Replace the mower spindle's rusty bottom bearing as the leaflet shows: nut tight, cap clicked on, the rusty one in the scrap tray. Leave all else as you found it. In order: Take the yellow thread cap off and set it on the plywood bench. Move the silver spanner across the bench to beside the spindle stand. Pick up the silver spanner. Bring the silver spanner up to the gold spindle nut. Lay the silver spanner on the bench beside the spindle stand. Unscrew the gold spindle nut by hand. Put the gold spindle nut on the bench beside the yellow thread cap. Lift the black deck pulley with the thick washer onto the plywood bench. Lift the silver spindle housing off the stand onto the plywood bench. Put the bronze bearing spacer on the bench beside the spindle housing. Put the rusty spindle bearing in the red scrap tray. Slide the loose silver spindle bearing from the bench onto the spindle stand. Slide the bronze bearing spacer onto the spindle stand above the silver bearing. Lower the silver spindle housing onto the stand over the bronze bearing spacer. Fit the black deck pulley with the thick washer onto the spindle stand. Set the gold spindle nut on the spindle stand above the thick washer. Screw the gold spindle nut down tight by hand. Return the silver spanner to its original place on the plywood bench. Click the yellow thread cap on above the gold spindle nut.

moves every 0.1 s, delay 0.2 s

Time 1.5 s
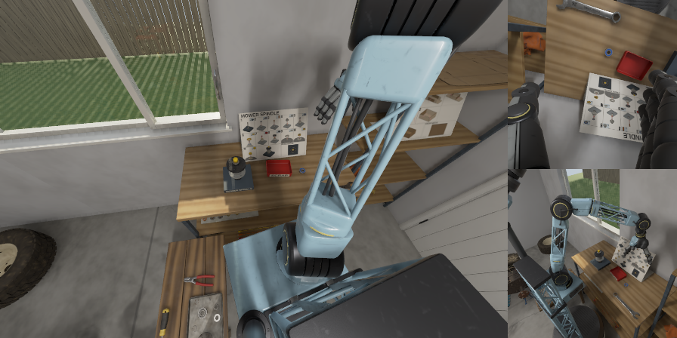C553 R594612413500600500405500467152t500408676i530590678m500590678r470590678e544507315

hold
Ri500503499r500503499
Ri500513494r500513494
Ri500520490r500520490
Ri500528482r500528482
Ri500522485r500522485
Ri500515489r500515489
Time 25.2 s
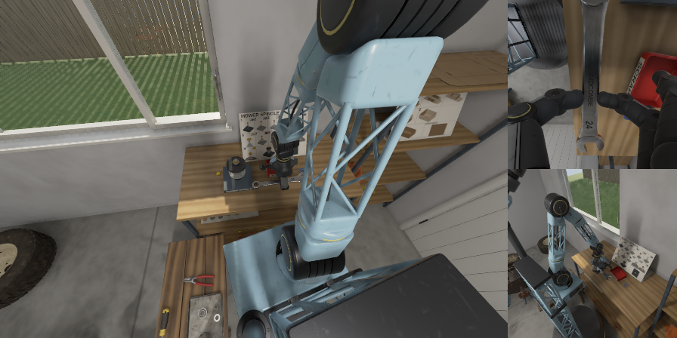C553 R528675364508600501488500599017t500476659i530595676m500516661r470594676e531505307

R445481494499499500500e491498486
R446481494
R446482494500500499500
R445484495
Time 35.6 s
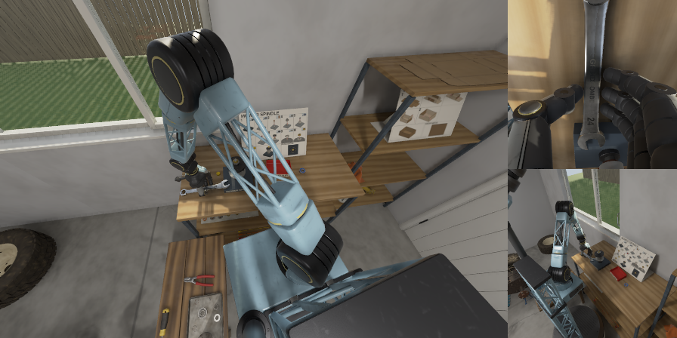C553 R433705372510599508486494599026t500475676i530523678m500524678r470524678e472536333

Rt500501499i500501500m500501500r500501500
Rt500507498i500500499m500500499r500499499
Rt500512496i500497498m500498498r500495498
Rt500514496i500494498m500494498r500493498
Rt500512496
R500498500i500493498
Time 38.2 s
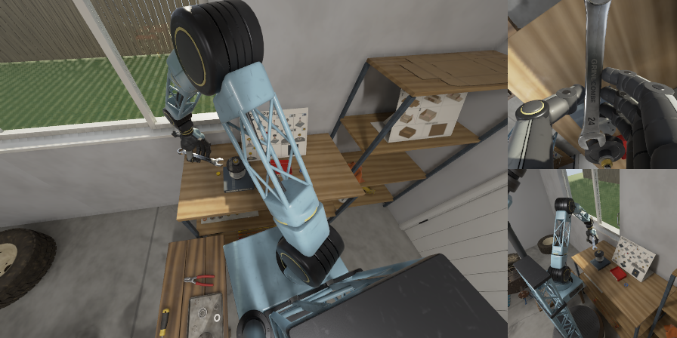C553 R430669401506600505542493591020t500478675i530521678m500522677r470522678e485527332

R525492521502513501500
R513509511
R504516503
R500510501500500500500
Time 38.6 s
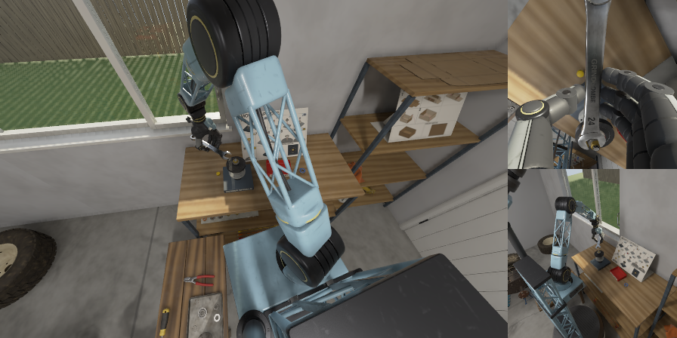C553 R442664412504600506561493579020t500478675i530521678m500522677r470522678e491524333

hold
R501499499
hold
R502499499t500517494i500490497m500490497r500490497
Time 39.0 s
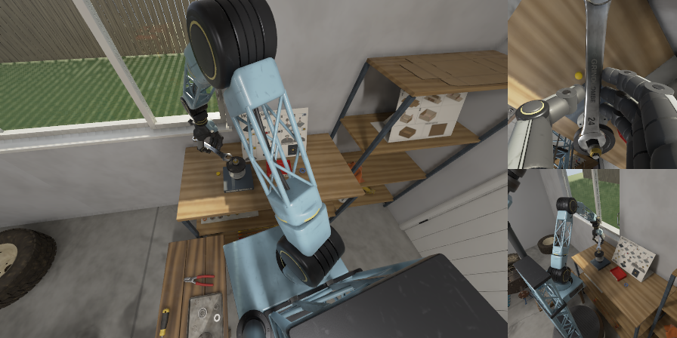C553 R442667412504600506561493579020t500478675i530521678m500522677r470522678e491525334

R505499497t500522491i500487496m500487496r500486496
R508499496499501499500t500523490r500486495
R510500495i500487496m500487496
R510499496
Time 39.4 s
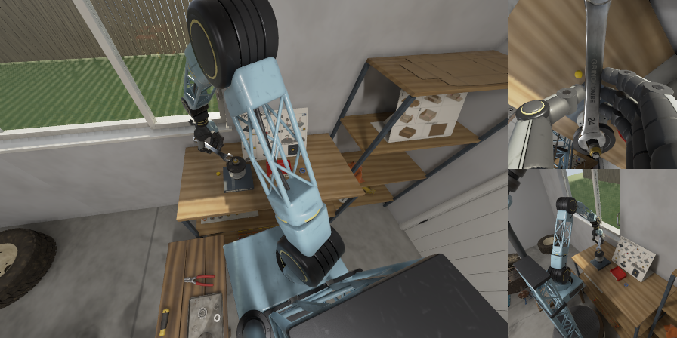C553 R444667411504600506561493579019t500478675i530520677m500521677r470522678e491525334

R511499495
R510498496
R509499496
R507499497
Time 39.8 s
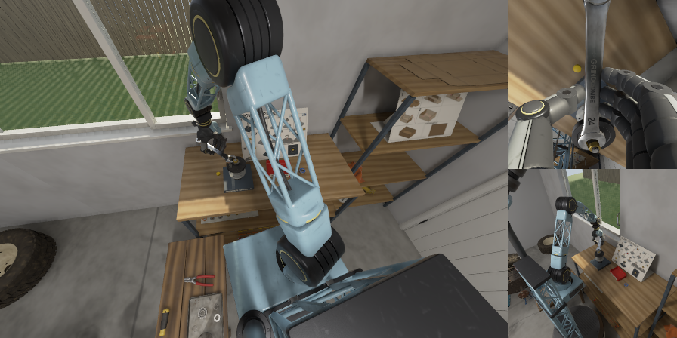C553 R448667409505600505561493579019t500478675i530520678m500521678r470522678e493524333

R508499496
R508499496
R508499496
R506499497
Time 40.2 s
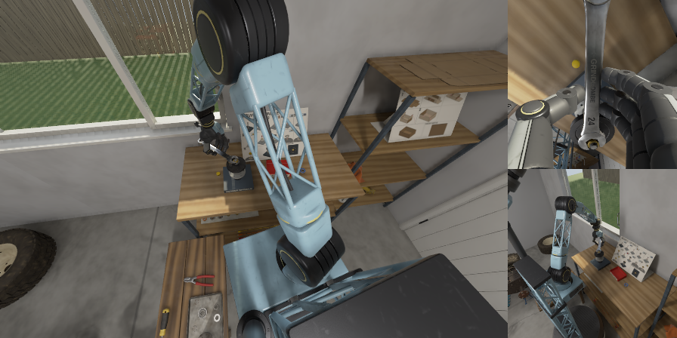C553 R451667408505600505561493579019t500478675i530520678m500521678r470522678e495522332

hold
hold
hold
R500499496500497500500
R498499493500493500500
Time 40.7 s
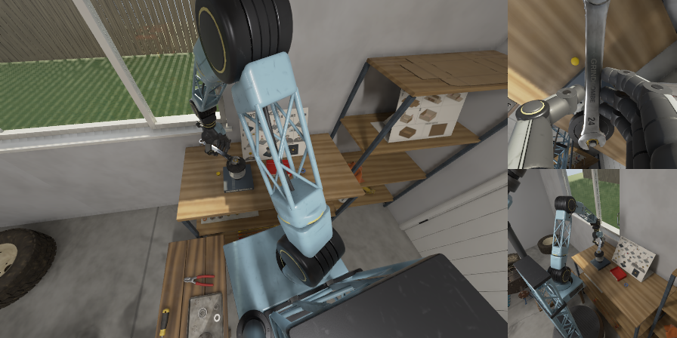C553 R453667407505600505561493579019t500478675i530520678m500521678r470522678e496521331

R497499491500492500500
R496499489499491500500i500485494
R495499488499491500500t500521491i500482493m500485494r500486495
R495499487499491500500
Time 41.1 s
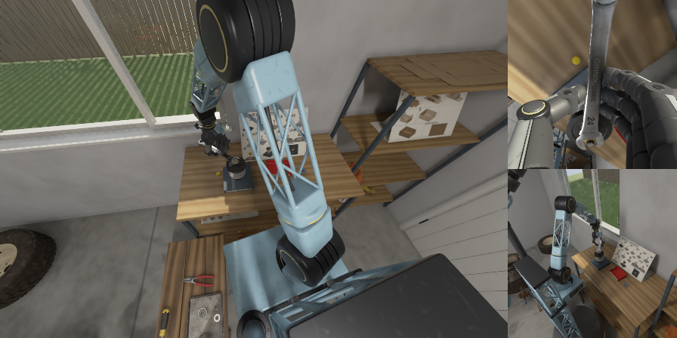C553 R452667406504600506553493584019t500480675i530523679m500522678r470522678e497521330

R495499487499491500500
R496499487499490500500
R496499486500489500500
R496499485500488500500
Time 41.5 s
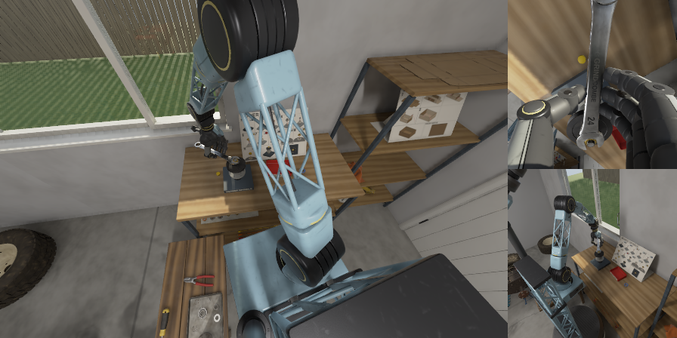C553 R450667402503600506542493590019t500480675i530523678m500522678r470522678e498520329

R496499483499486499500
R497499481499484499500
R497499480499483500500
R499498481500483500500
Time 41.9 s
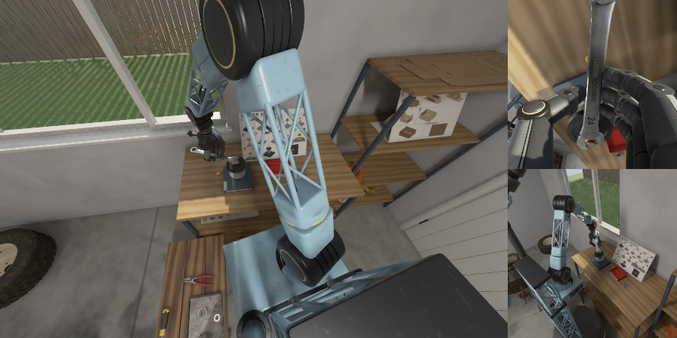C553 R449667398503600507527493596019t500480675i530522678m500522678r470522678e499519328

R500499484500485500500
R500499489500489500500
R501499494499494500500
R501499498
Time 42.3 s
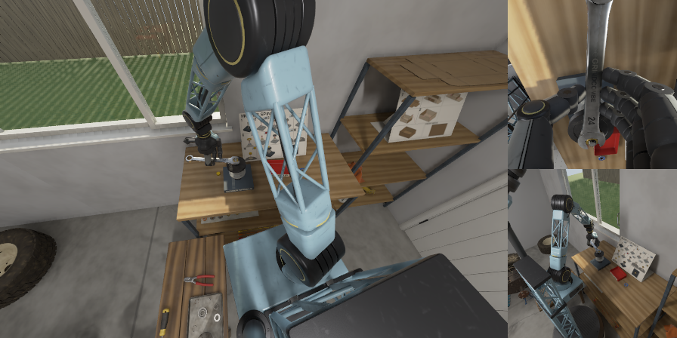C553 R448667391501600507504493600019t500479675i530521678m500522678r470522678e502516325

hold
hold
R494499498
R488499497
R483499495
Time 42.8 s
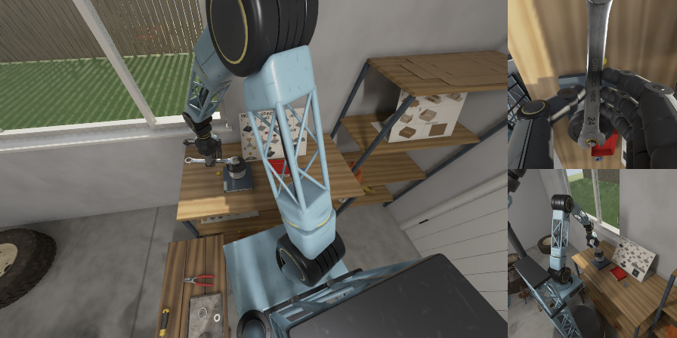C553 R448667390501600507502493600019t500479675i530521678m500522677r470522678e502516325

R481499495
R476496494
R471495493
R470502490500498499500e485507503
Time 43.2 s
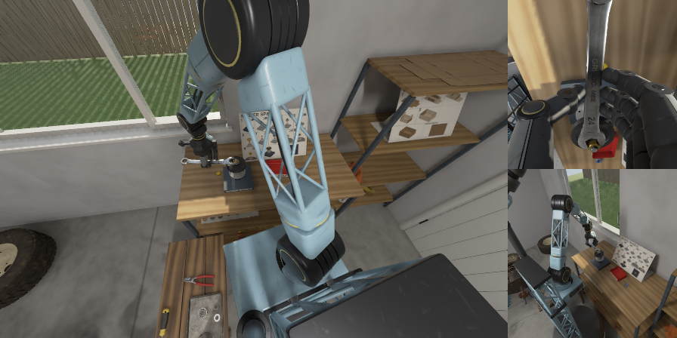C553 R441667388501600506502494600019t500479675i530521678m500521677r470522678e498518325

R473514487500496498500e480512506
R475529485500494497500e472517508
R479539481501493496500e467520508
R495543478501493495500
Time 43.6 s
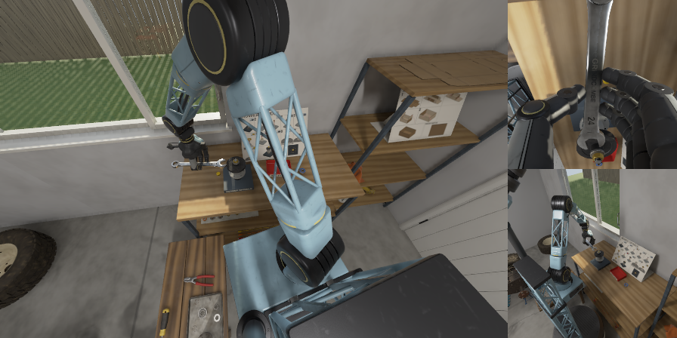C553 R430669385503600506499494600019t500479675i530521678m500521677r470522678e492520326

R513544477501493496500
R522543480500495497500
R520542485500496498500
R511537492
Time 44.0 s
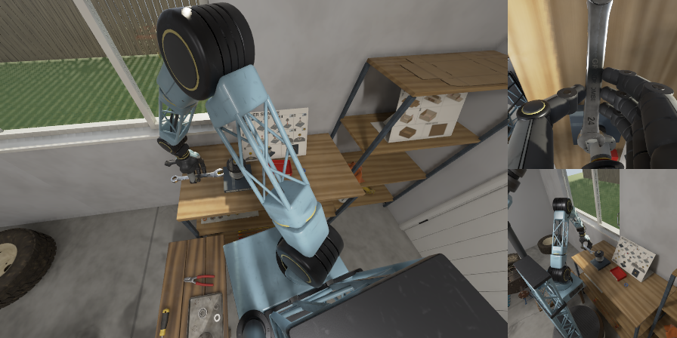C553 R429689375509599508488493599019t500479675i530521678m500521677r470522678e479529329

R504530496500499499500
R501520500
R500514500
R500506499
